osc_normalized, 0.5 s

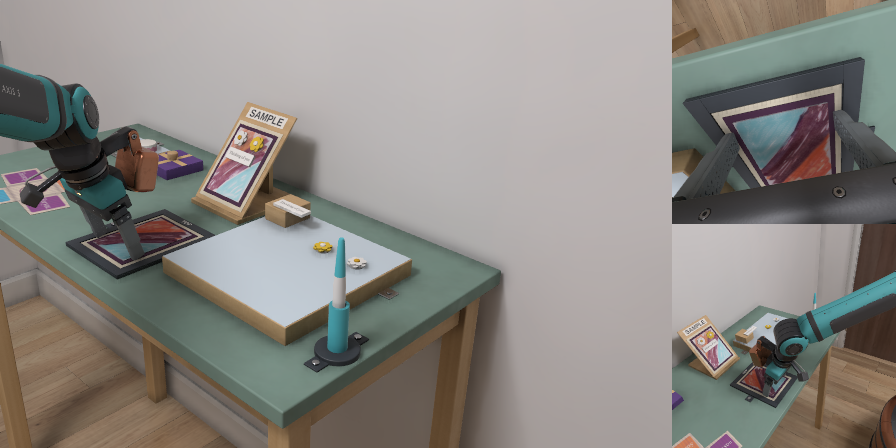R 605 473 -7, 28 3 -96, -11 99 0, 97. Camera 200 -511 514, 60 68 -43, 76 -65 4

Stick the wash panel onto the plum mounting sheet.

[0.030, 0.006, 0.068, 0.000, 0.000, 0.000, -0.85]
